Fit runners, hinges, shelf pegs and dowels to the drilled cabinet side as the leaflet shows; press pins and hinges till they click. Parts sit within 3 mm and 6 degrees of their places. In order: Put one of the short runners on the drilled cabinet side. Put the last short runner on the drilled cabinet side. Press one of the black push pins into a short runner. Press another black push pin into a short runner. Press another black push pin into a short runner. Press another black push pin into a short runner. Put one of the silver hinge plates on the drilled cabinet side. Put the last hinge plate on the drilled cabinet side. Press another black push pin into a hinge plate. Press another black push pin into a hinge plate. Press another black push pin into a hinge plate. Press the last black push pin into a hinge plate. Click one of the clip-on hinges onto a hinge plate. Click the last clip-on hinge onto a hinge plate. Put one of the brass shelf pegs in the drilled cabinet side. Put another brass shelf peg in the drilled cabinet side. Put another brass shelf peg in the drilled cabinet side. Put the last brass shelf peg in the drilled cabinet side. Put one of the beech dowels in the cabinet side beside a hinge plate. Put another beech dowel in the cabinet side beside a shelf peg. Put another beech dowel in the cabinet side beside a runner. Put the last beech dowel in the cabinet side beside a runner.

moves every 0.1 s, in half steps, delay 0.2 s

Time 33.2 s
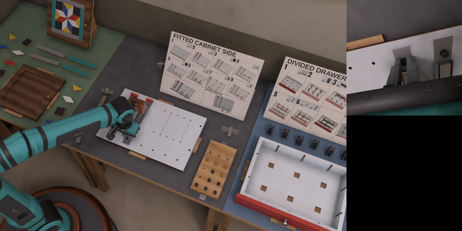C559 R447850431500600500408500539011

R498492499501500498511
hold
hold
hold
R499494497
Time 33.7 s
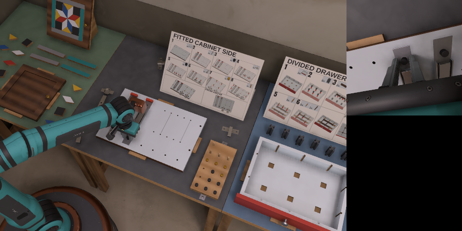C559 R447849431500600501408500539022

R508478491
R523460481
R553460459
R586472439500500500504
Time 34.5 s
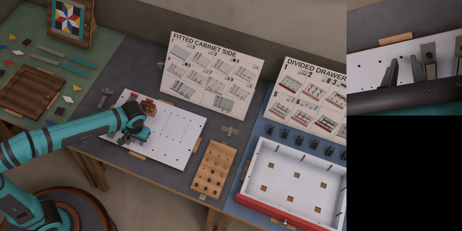C559 R461843421500600501408499539026

R620500412
R621498413
R620500412
R620500415
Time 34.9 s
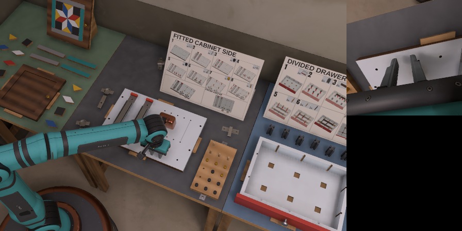C559 R481843406500600501408499539026

R619500414
R619498414
R612500417
R603502425
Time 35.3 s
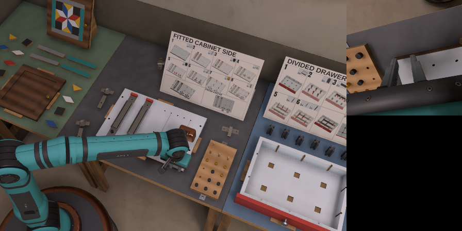C559 R502843392500600501408499539026

R580508442
R555510460
R528508479498500499500
hold
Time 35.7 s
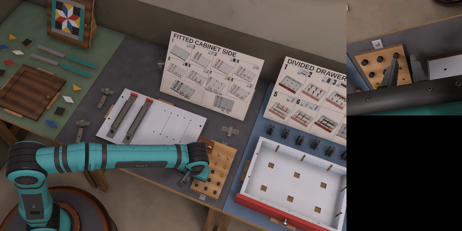C559 R518844380500600501408499539026

R502500497
hold
hold
hold
R497508498
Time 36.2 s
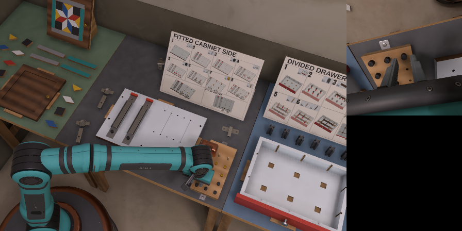C559 R521845378500600500408500539026

R497518498
R498524496
R499522497
R499514497
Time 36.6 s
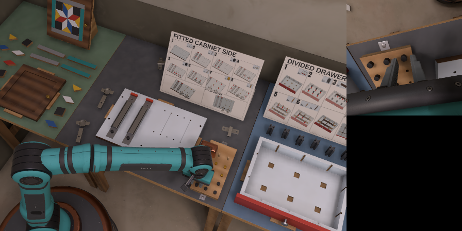C559 R521847378500600500408500539026

R498508499
hold
hold
hold
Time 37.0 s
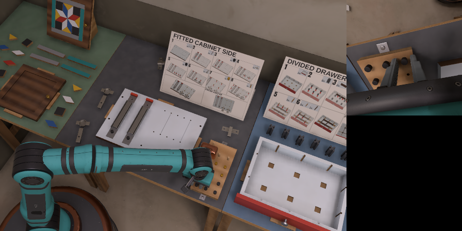C559 R521850378500600500408500539026

R498496499500500500474
hold
hold
hold
R497484498
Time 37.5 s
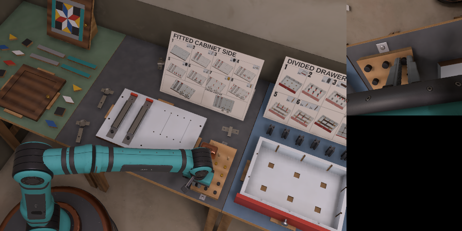C559 R521850378500600500408500539012

R496462500
R482446520
R457444554
R437460586
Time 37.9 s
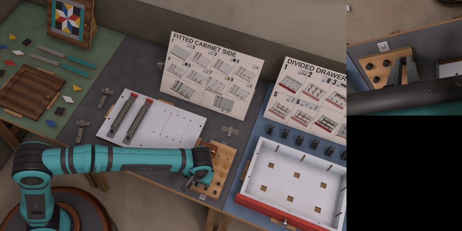C559 R520847378500600500408500539011

R421476605
R417490612
R416494613
R416496613
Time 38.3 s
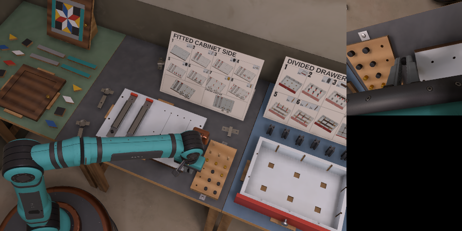C559 R511841392500600500408500539011

R415496612
R415498612
R415498612
R415498612
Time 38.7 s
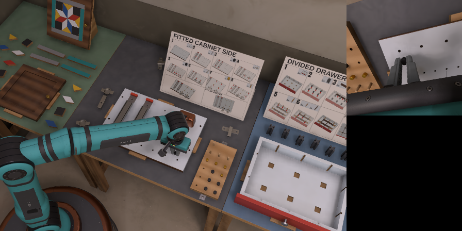C559 R497841411500600500408500539011

R416498613
R415498615
R415498615
R415496615
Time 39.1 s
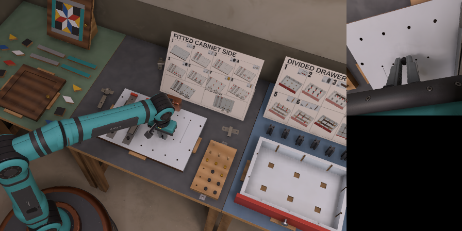C559 R484841431500600500408500539011

R416496613
R416496613
R415498612
R414498614
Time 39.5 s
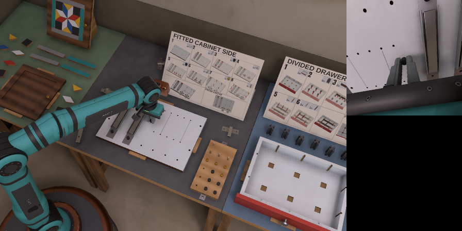C559 R470841450500600500408500539011

R414498614
R418502610
R426508601
R443516580
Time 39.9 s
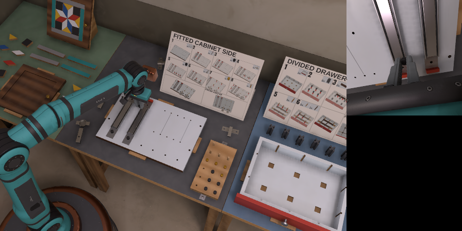C559 R456841469500600500408501539011

R461524552
R478524526
R490516510
R496506502
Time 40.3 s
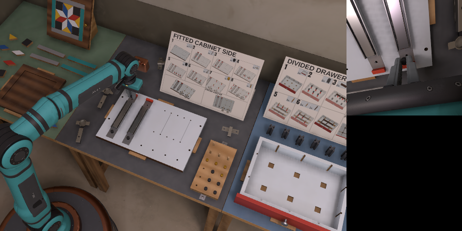C559 R447844482500600500408500539011

hold
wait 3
R499500497
R499506497
R499510497
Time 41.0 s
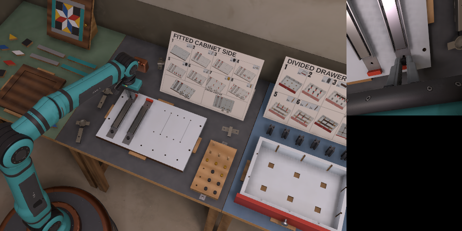C559 R447846483500600500408500539011

R498514499
R498516499
R498520499
R498522499
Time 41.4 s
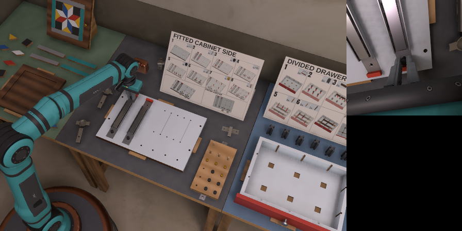C559 R447847483500600500408500539011

R498524499
hold
hold
R499504497
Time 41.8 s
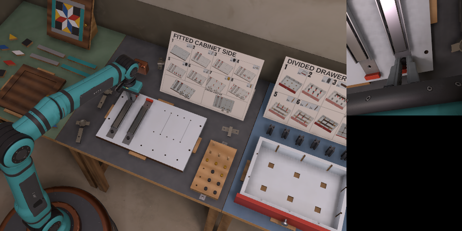C559 R447850483500600500408500539011

R499494497
R499492497
hold
hold
R499492497501500498511
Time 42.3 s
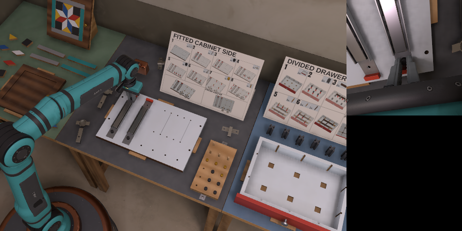C559 R447850483500600500408500539011

hold
hold
R497496498
R497494498
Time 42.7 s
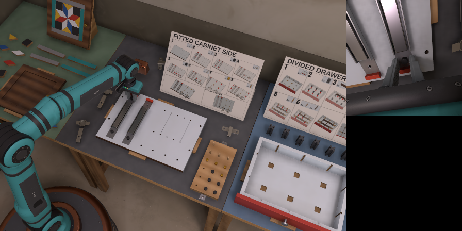C559 R447849483500600501408500539022

R500474496
R509454489
R534444464
R562452436500500500504
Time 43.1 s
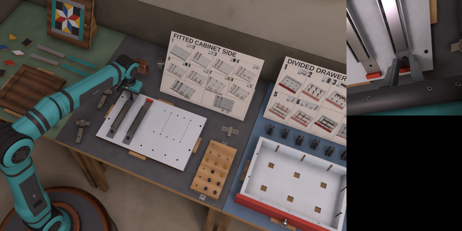C559 R447847483500600500408500539022

R584470414
R594486404
R598494402
R599496400
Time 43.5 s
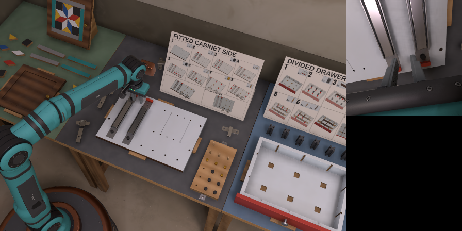C559 R458840472500600501408500539026

R599498400
R598498402
R598498402
R599498400
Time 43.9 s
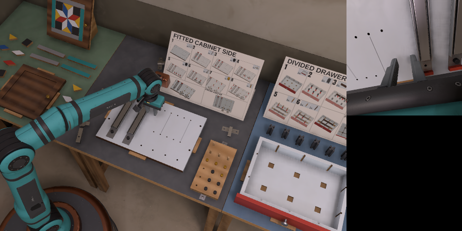C559 R474840456500600501408499539026

R599498400
R597498399
R598496402
R598498402
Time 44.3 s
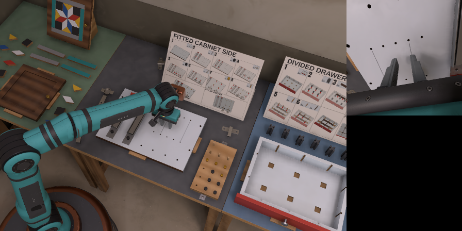C559 R491840440499600501408499539026

R599498400
R599498400
R599498400
R598498402
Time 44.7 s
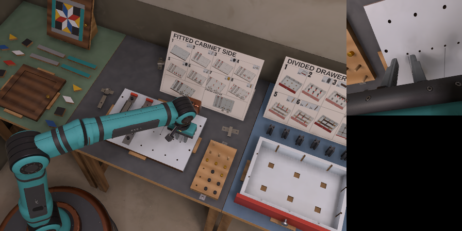C559 R507840423500600501408499539026

R598498402
R595500402
R589506408
R578514420
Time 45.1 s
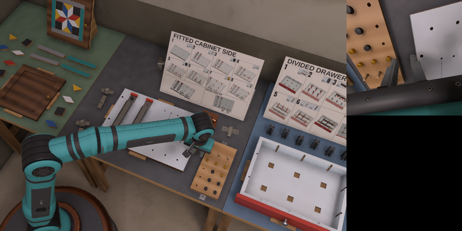C559 R524840407500600501408499539026

R556522442
R533526463
R514518483
hold
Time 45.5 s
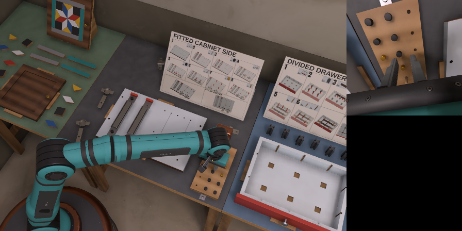C559 R536843394500600501408499539026

hold
hold
R498510499
R498520499
R498526496
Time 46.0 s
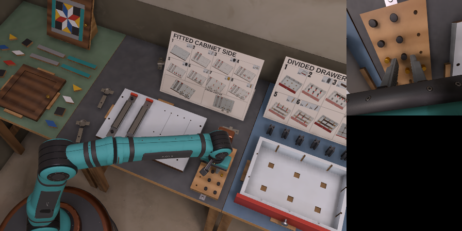C559 R538845393500600500408500539026

R498522496
R498514496
R498506499
hold
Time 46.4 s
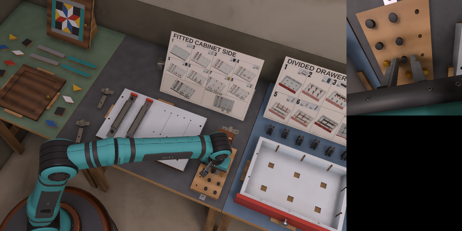C559 R538849393500600500408500539026

R498498499
R498498499500500500474
hold
hold
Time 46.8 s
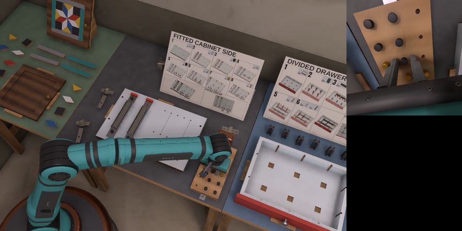C559 R538850393500600500408500539026

hold
R496482500
R495458501
R476442521
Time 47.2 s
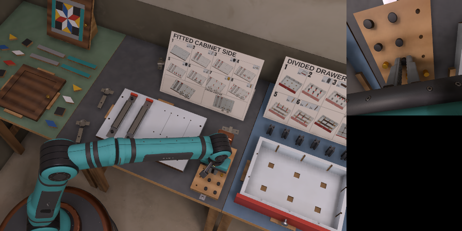C559 R538850393500600500408500539011

R450444552
R422462584
R407478601
R402490607
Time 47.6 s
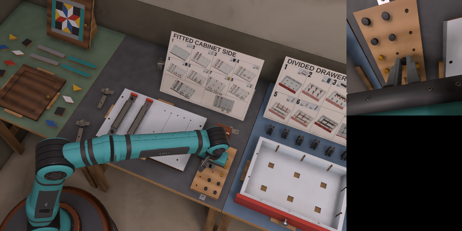C559 R533843397500600500408500539011

R402494607
R402496607
R400498606
R399498608
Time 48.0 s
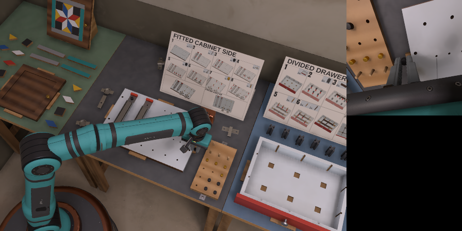C559 R518841416500600500408500539011

R399496608
R401496609
R402496607
R402498607
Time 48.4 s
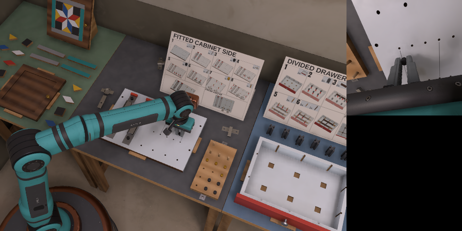C559 R501841434500600500408500539011

R401498609
R401496609
R401496609
R404500604
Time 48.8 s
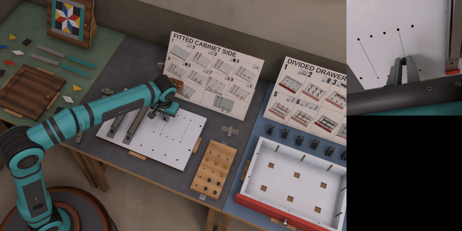C559 R485841453500600500408500539011

R410506596
R427516578
R451526553
R475526527
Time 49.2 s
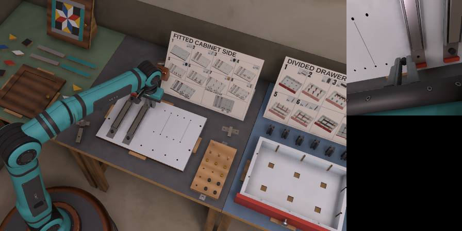C559 R470842470500600500408500539011

hold
hold
R497498498
hold
